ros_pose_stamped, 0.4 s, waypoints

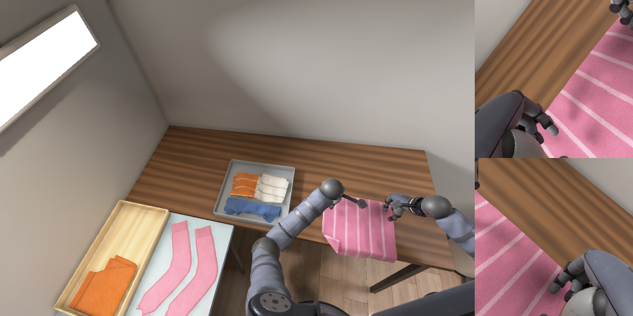R 540 -165 37, -19 12 -98, 97 15 -17, 16, tips 15 25 125, 15 68 126, 7 44 74, -10 40 66, -21 40 59. L 555 40 36, -15 6 -99, -91 38 17, 16, tips 15 -25 124, 15 -69 125, 7 -44 75, -10 -40 66, -22 -39 59. Base. Camera 54 213 972, 58 24 -78, 21 -97 -14
right_pose: {position: {x: 0.5403, y: -0.1646, z: 0.0365}, orientation: {x: -0.651, y: -0.751, z: 0.016, w: 0.109}}
right_gripper: {position: 0.0158}
right_thumb: {thumb_x: 0.0147, thumb_y: 0.0251, thumb_z: 0.1245}
right_index: {index_x: 0.0152, index_y: 0.0682, index_z: 0.1256}
right_middle: {middle_x: 0.0066, middle_y: 0.0437, middle_z: 0.0738}
right_ring: {ring_x: -0.0100, ring_y: 0.0401, ring_z: 0.0658}
right_little: {little_x: -0.0211, little_y: 0.0396, little_z: 0.0593}
left_pose: {position: {x: 0.5552, y: 0.0398, z: 0.0364}, orientation: {x: 0.551, y: -0.831, z: -0.069, w: 0.046}}
left_gripper: {position: 0.0159}
left_thumb: {thumb_x: 0.0149, thumb_y: -0.0252, thumb_z: 0.1242}
left_index: {index_x: 0.0153, index_y: -0.0685, index_z: 0.1253}
left_middle: {middle_x: 0.0065, middle_y: -0.0436, middle_z: 0.0746}
left_ring: {ring_x: -0.0100, ring_y: -0.0398, ring_z: 0.0658}
left_little: {little_x: -0.0215, little_y: -0.0388, little_z: 0.0592}
base: {forward: 0.0000, left: 0.0000, turn_left: 0.000}

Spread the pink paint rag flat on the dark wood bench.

right_pose: {position: {x: 0.5484, y: -0.1651, z: 0.0202}, orientation: {x: -0.651, y: -0.751, z: 0.019, w: 0.108}}
right_gripper: {position: 0.0156}
right_thumb: {thumb_x: 0.0147, thumb_y: 0.0250, thumb_z: 0.1245}
right_index: {index_x: 0.0150, index_y: 0.0679, index_z: 0.1256}
right_middle: {middle_x: 0.0066, middle_y: 0.0434, middle_z: 0.0733}
right_ring: {ring_x: -0.0101, ring_y: 0.0400, ring_z: 0.0658}
right_little: {little_x: -0.0216, little_y: 0.0397, little_z: 0.0587}
left_pose: {position: {x: 0.5629, y: 0.0400, z: 0.0194}, orientation: {x: 0.549, y: -0.832, z: -0.071, w: 0.047}}
left_gripper: {position: 0.0160}
left_thumb: {thumb_x: 0.0149, thumb_y: -0.0250, thumb_z: 0.1242}
left_index: {index_x: 0.0152, index_y: -0.0682, index_z: 0.1253}
left_middle: {middle_x: 0.0065, middle_y: -0.0433, middle_z: 0.0739}
left_ring: {ring_x: -0.0103, ring_y: -0.0399, ring_z: 0.0658}
left_little: {little_x: -0.0212, little_y: -0.0388, little_z: 0.0592}
base: {forward: 0.0001, left: 0.0000, turn_left: 0.000}
